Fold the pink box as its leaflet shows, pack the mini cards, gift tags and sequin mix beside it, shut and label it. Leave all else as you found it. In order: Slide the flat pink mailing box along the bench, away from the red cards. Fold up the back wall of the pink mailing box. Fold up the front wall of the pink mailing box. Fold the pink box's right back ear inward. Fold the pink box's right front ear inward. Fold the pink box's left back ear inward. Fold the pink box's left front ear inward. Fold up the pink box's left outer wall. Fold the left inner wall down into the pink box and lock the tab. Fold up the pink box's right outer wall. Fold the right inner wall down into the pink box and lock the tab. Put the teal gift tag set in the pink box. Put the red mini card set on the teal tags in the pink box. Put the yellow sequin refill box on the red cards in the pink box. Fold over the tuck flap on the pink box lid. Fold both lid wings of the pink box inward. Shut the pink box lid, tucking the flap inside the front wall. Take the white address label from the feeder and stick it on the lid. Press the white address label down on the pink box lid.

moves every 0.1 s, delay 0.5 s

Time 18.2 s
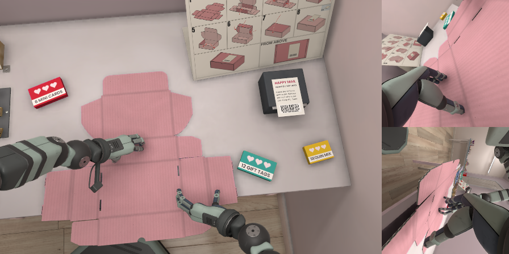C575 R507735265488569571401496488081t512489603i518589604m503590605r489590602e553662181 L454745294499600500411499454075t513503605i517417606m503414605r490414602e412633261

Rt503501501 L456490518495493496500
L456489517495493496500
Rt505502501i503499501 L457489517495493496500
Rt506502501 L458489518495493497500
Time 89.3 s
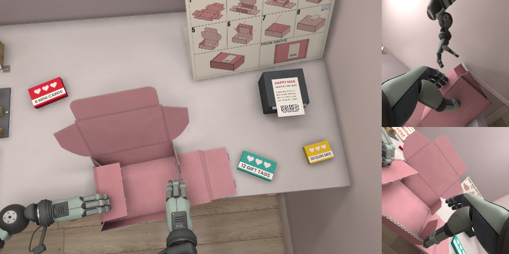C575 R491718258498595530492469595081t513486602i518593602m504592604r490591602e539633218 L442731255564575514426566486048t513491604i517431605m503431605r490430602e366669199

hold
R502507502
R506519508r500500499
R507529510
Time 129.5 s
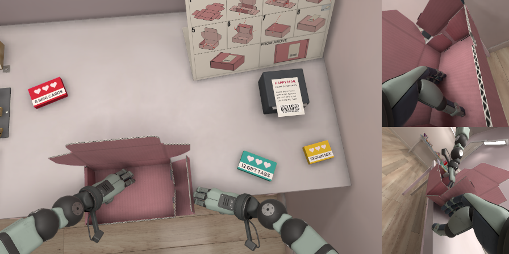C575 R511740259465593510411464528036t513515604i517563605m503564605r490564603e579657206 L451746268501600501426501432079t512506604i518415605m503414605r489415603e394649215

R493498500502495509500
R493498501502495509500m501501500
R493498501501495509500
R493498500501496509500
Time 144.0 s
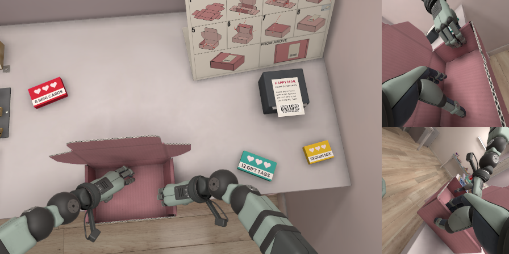C575 R489738261484599499402484489014t516526604i518553606m503553606r490553602e550648222 L451740268501600501426501433078t513507604i517418606m503414605r489414602e394646214

Lt500495501i500497499m500501501
Lt500490502i500501500m500502501
Rm501495498 Lt500487503i500504501
Rt502511497i499493498m501496499r500499500 Lt500491502i500502500m500501501
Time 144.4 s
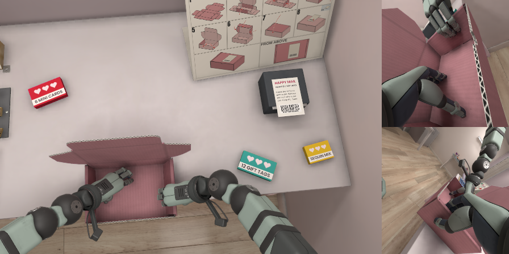C575 R489738261484599499402484489014t516526604i517553606m503553606r490553602e550648222 L450746268501600502427502432078t513508604i517419607m503415604r489414602e394650215

R497501498499501499500t501504499i500498499m500499499r500499500 Lt500493502i500501500m500500501
R495501498t500499500i500501500m499500500r500501500 Lt500495501i500499500
R495503500500501499500m499501500 Lt500496501
R496506502i500502500m500502500r500502500 Lt500496501m500499501
R497509505t500502499i500501500m500502500r500502500 Lt500496501i500499500
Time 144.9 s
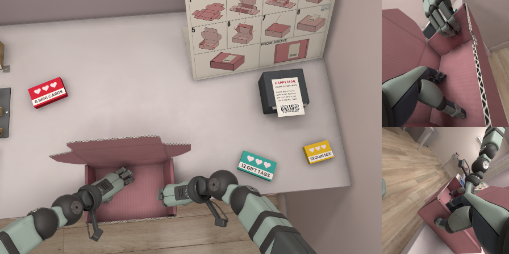C575 R489738261484599499402484489014t516526604i517553606m503553606r490553602e550648222 L450746268501600502427502432079t512508604i517417606m504416604r489414602e394650215

R498510506t500500499i500503500m500503500r500503500 Lt500497501
R498509505500500499500t500499499i500504500m500505500r500504500
R499507503500500498500t497507499i500496499m501497499r500498500
R500505502t499522494i500485496m501491497r500493500 Lt500496501
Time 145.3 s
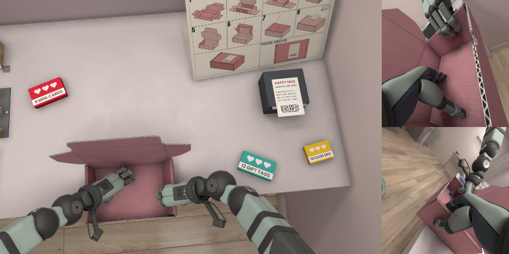C575 R488738261486599499402485490019t515522605i517554606m502554606r489554602e549648222 L450746269501600502427502432079t512508604i517416606m503416604r489414602e394650215

R502503501t502535486i500477492m501486495r500492500 Lt500493502i500501500
R502501501t503538482i499478491m501488496r501494498 Lm500500501
R503502501r501492497 Lt500494501
R503501500t503535482 Lt500495501
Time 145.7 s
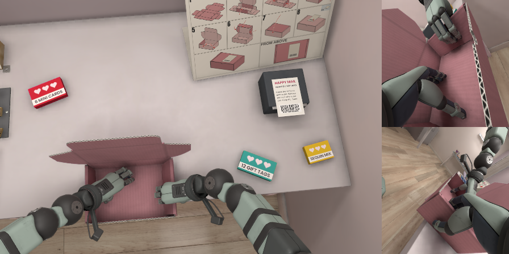C575 R488742263487599499401487491027t516519604i517559606m502559606r489558602e546651224 L450746269501600502427502432080t512509604i517416606m504416604r489414602e394650215

R501499501r500495498
R500497501t504531483i502483493m500492497r500496499 Li500498499m500499501
R499494501i502484493m500493497 Lt500495501
R499492501t504529484i503483493m500492497
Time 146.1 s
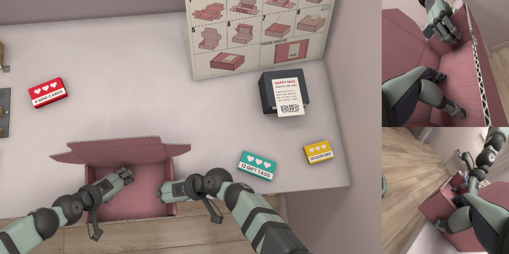C575 R489742263488599499401488490015t515525604i516553604m504553604r490553602e547652224 L450746269501600502427502432079t512508604i517418606m504416604r489414602e394650216

R499491500t504530484m500491497r500497499 Lt500496501
Rt503531483i497482492m500491496 Li500497499
R500495500
Ri500481491m501490495r501496499 L497511497497500502500
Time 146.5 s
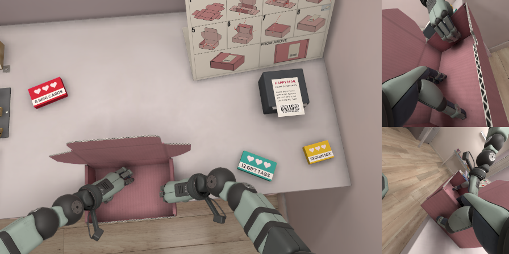C575 R490743263488599498401488491004t514532602i514548603m504548603r490549601e547652224 L451746269501600502427502432079t512509603i517418606m503417604r489414602e394650215

Lm500498501
Lt500497501
hold
hold
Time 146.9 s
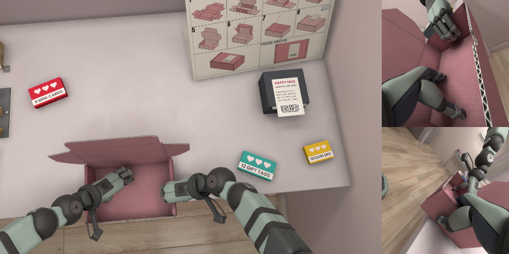C575 R490741263488599499401488491003t514532603i517547604m503548604r489548601e548651223 L451746269502600503427503432079t512509603i517418606m504417604r489414602e394650215

R500501500500500498500
R499505500501500496500 L498511496
R499507500501500494500
R499506500501500493500 Lm500498501
R499508499500501492500e491500502 L498510497
R500510499500501492500t504532482i499483492m501490495r500496498e491501502
R500511499500500493500e489502503
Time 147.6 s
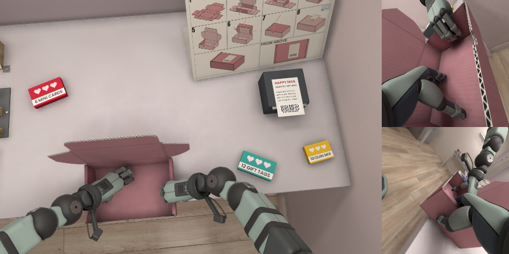C575 R490742263489599499401489490003t515531603i518547604m503547604r490548601e546651224 L450746269502600502427503432079t513509604i517418606m504416604r489414602e394650215

R500512500500500494500e489502503
R500512500t503533481i500482491m501492497r500498500
hold
hold
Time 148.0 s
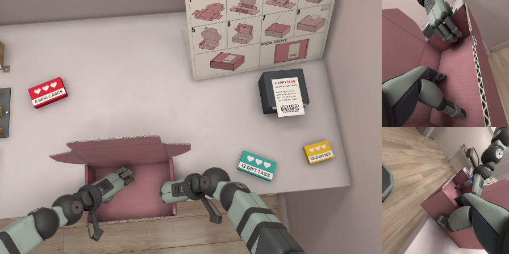C575 R490743263498600501400498490003t515531603i518546604m503547604r490547601e543648224 L450746269501600502427502432079t512508604i517417606m503416604r489414602e395650216

R501511499
R501510499499501500500t502531483i498484492m500493497r500497499 L498509497
R501507499498501506500t501526488i498487495m500495498r500498499 L498504494
R501503499497501512500t500522490i498489495m500496498 L499497492e496496497
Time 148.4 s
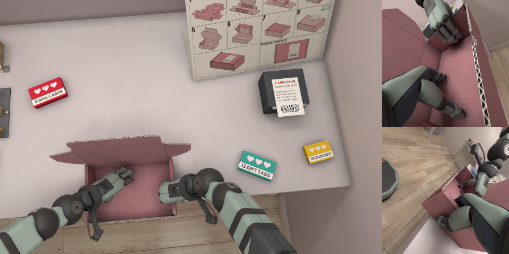C575 R490743264504600502401504489003t515531603i517546604m503546603r490547601e540647224 L450746269501600502427502432079t512508604i517417606m503416604r489414602e395650216

R502502500498500513500t500519492i499491497m500497499r500499500 L500483493t501500500i501497499m500499501r500499500e495488494
R502502500499500512500t500518493i500492497 L500468496t501503499i501495498m500498500r500497500e494479490
Rt500515494 L498458496501503498500t500504499i501493498m500497500r500496500
Rt499513495 L498456496503507496500i500493498m500497500
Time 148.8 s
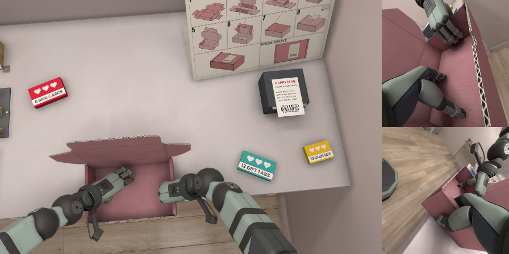C575 R490743264501600501401501490003t516530604i518546604m503546604r489546601e542648224 L450746268501600502427502432079t512507604i517417606m503414604r489414602e394650215

Rt499512496 L501459496504511494500
Rt499511496i499491496 L506466497505514492500
Rm501496498 L519483501505516491500
Ri500492497 L532501506505516491500
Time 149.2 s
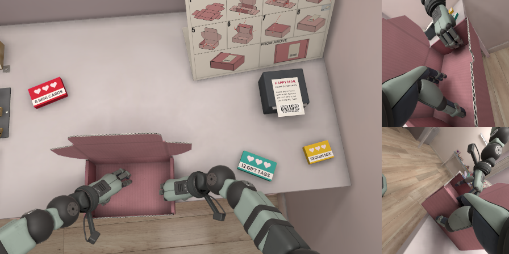C575 R490743264484599499402484490004t515531603i518548605m503548605r489548602e549654223 L450735266501600501426501433081t513509604i518416606m503412605r489411602e391642211

L539511511505515491500
Rt499511496 L539512516506514491500
Rt499510497 L537514515504509494500
L533515512
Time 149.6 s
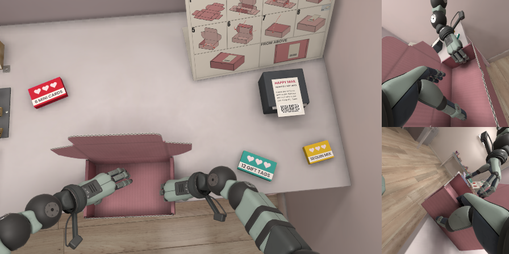C575 R489743264485599499402485490004t515531603i517548605m503548605r489547602e549654224 L452721266511599506417512446081t512511603i518411604m503410605r489410602e386638206

L521510506
hold
hold
hold
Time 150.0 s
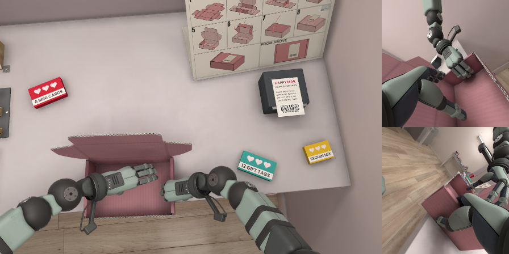C575 R489743264485599499402485490004t515531603i518548605m504548605r489547602e549654223 L470726272526596509409527467081t512510603i518411604m503410605r489410602e395650216

hold
hold
hold
L500499498
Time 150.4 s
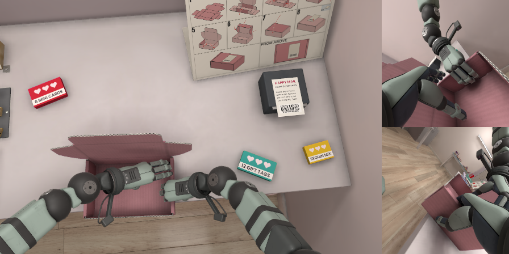C575 R489743264485599499402485490005t515531604i518548605m504548605r489547602e549654223 L476729274526596509410528468081t512510603i518411604m503410605r489410602e400653218

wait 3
L500505500
L501510501
L501512501
L500511501
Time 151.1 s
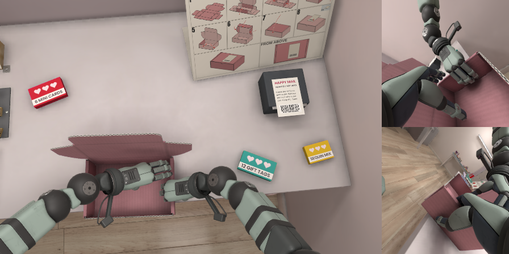C575 R489743264485599499402485490004t515531604i518548605m504548605r489547602e549654223 L476729274526596509410528467081t512510603i518411604m503410605r489410602e400652218

L499510500m500502501
L499509500m499504501
Rt501510497 Li500502501m499506502
Li500503501m498507502
Rt501514495i499490496m500496498 L498506499m498509503
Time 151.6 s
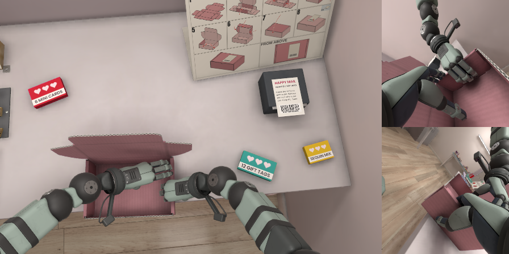C575 R490743264485599499402485490005t515531604i518548605m504548605r489547602e549654223 L476732275527596510410529468081t512510603i518410604m504408604r489410602e401655219

Rt502525487i499484492m500492496r501497499 L495496498
R500502498t504532482i498480490m500490495r501495498 L490485496m497511503
R501500498i498479489 L482474490m498509502e482480489
R501498498t503531482m501489494 L472467484i500499500m500499500
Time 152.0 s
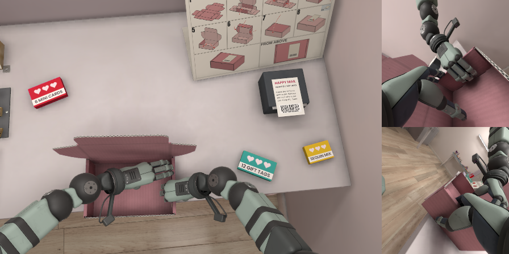C575 R490743264485599499402485490005t515530604i518548605m504547604r489547602e549654224 L476732275528595511410530468081t512511603i518409604m505405603r489410602e400656219

R504497505500500500500 L464474483499496501500m501496499
R508498514500499501500i498478488 L461486485499492502500i500499500m501495499
R510499518500498501500 L460493487498490502500
R510500519500498500500 L461493488498489502500
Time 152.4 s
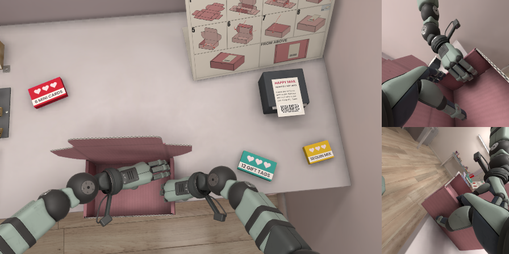C575 R489743264485599499402484490003t516532603i520548605m503547604r490547602e549654223 L473729274527596510410528468081t512510603i518412605m502414606r489410602e396651216

R510499519500498500500 L461493488499489502500
R510499518500498500500 L461492487499490502500
R510499518 L461493487498490502500e476495475
R510499518501498500500 L462493487498490502500e477497474
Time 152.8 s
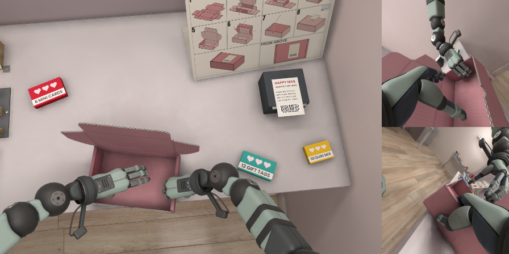C575 R492743268484599498402484489002t517532603i518548605m505546604r490544601e549657224 L458720268524596511412526461081t512511603i518411604m503411606r489410602e383642207

R510499518 L462493488499490502500e480497474
R509500517500498500500t500530483r500499500 L461492488499489503500e481498473
R506500510 L462492488498489503500
Rt499524489i498482492m499492496 L465493489498490502500
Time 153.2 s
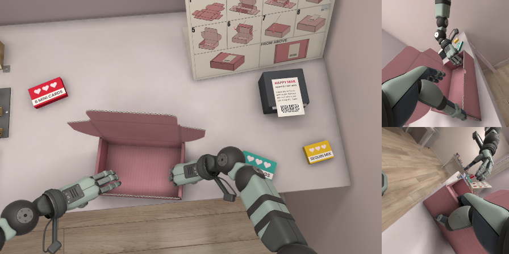C575 R496743277484599497402484486002t518532603i519548605m505546604r490544601e547664226 L441717263520597512419523446081t512511603i518411604m503410606r489410602e372638195

Rt500509497i499494498m499497499r500499500 L478496493
Rt501500500i501500500m501500500r500500499
R501499499t501499500i502500500m501501500r500501499 L500499499
Ri501501499
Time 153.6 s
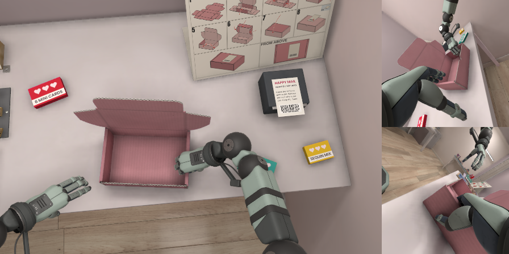C575 R500743284484599497403484483002t517532603i519548605m505546604r490544601e543672227 L424714258514598513428519434081t512511603i518411604m503410606r489410602e363637183

Rt499500499m500501499r500502500
Rt499498499i500503499m500503499r500503501
Rt498493500i499507500m500508500r500509501
Rt496488500i499511500m499511501r500512501
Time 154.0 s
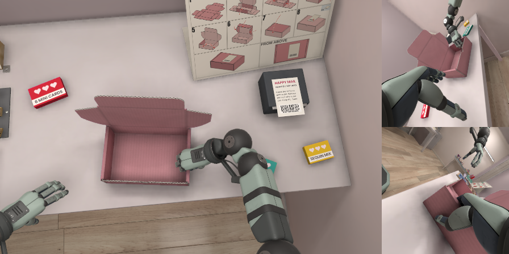C575 R500743285485599497403484483005t518530604i518550606m505547605r490545601e542673227 L416713256513598512432518429081t512511603i518411604m503410606r489410602e360638178

Rt496487501i499512500m499513501
Rt497491501i499507501m498509501r500510501
Rr500507500
hold
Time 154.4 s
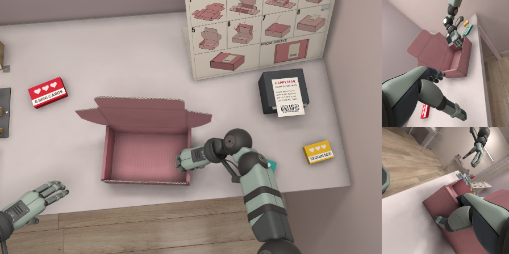C575 R500743285484599497403484483010t517528603i519552605m506550604r490547601e543672227 L416712256512598512432517429081t512511603i518411604m503410606r489410602e360637178

Rt499500500
R501498498
R501492498
R501485499
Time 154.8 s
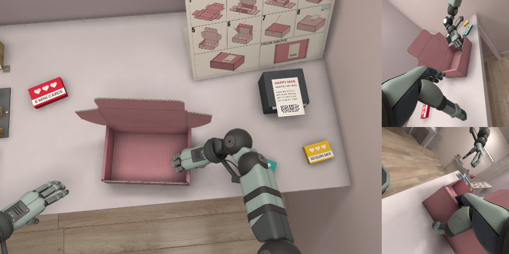C575 R500743285484599497403484483035t514515604i518564605m504563605r490561602e543672227 L416712256512598512432517429081t512511603i518411604m503410606r489410602e360637178

R500477498
R500470498
R500458498
R501453498
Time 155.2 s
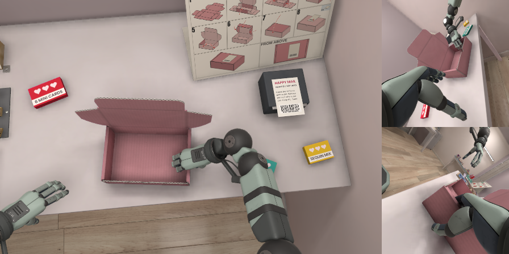C575 R500743285484599497403484483036t513515604i517564606m503564605r490564602e543671227 L416712256512598512432517429081t512511603i518411604m503410606r489410602e360637178

R501467498
R501488498
hold
hold
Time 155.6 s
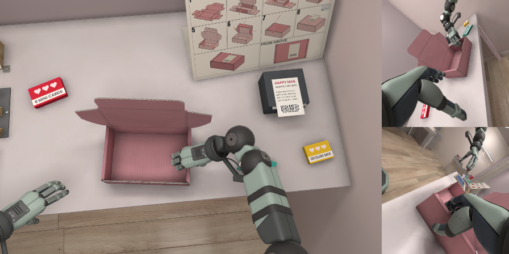C575 R500732285484599497403484483036t513515604i517564606m503564605r490564602e545662226 L416712256512598512432517429081t512511603i518411604m503410606r489410602e360637178

hold
R500499498
R501499497
R502499497
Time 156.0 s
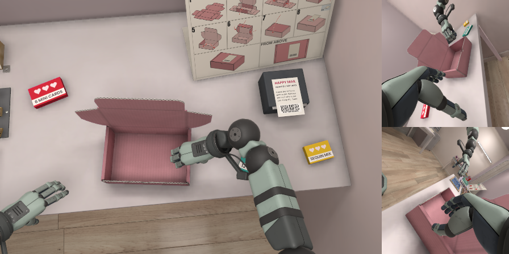C575 R500721285484599497403484483036t513515604i517564606m503564605r490564602e546657225 L416712256512598512432518429081t512511603i518411604m503410606r489410602e360637178

L501499499
R501499498
hold
hold
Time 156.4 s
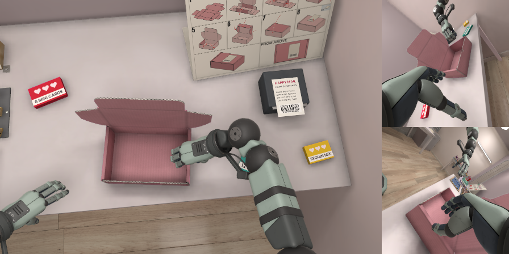C575 R500721285484599497403484483036t513515604i517564606m503564605r490564602e546656225 L416712256512598512432517429081t512511603i518411604m503410606r489410602e360637178

L502499484
L502499469
L502499463
L502499466
L502499478
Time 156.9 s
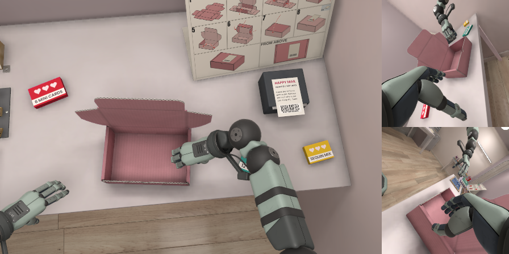C575 R501721284484599497403484483036t513515604i517564606m503564605r490564602e547656225 L416712256512598512432517429081t512511603i518411604m503410606r489410602e360637178

hold
hold
hold
L501499499
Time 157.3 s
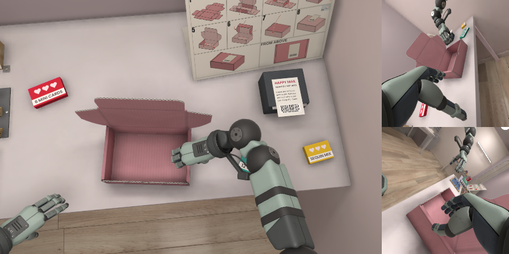C575 R501721284484599497403484483036t513515604i517564606m503564605r490564602e547656225 L417712244512598513432518429081t512511603i518411604m503410606r489410602e355640168

hold
R501498491
R502498477
R503497467
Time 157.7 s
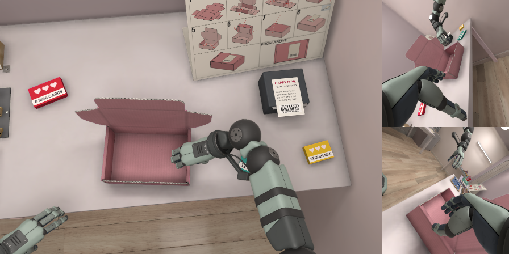C575 R501721284484599497403484483036t513515604i517564606m503564605r490564602e547656225 L417712241512598512432517429081t512511603i518411604m503410606r489410602e354640167

R503496463
R503497471
R502499485
hold
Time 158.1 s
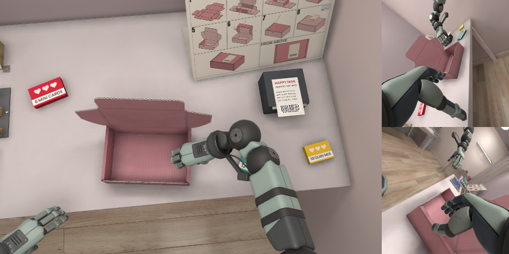C575 R501721282484599497403484483036t513515604i517564606m503564605r490564602e549652223 L417712241512598512432517429081t512511603i518411604m503410606r489410602e354640167

R500500500
hold
hold
B501500499
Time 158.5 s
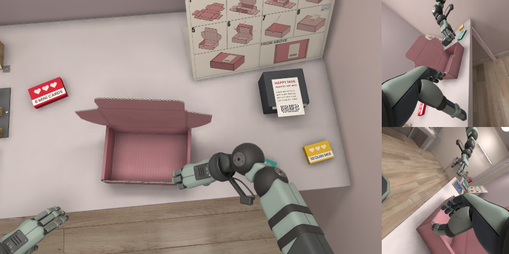C575 R502720269484599498403484483036t513515604i517564606m503564605r490564602e554642218 L417712241512598512432518429081t512511603i518411604m503410606r489410602e354640167

B507503492
B519508478
B531513464
B541516454
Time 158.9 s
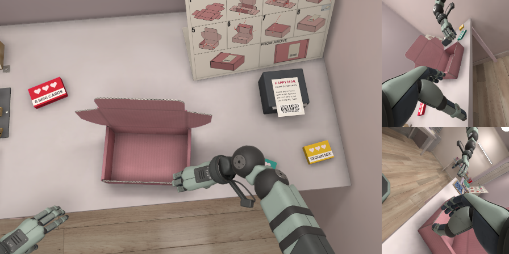C575 R502720269484599497403484483036t513515604i517564606m503564605r490564602e554643218 L417712241512598512432517429081t512511603i518411604m503410606r489410602e355640167

B546518449
B545518449
B537515457
B527510469
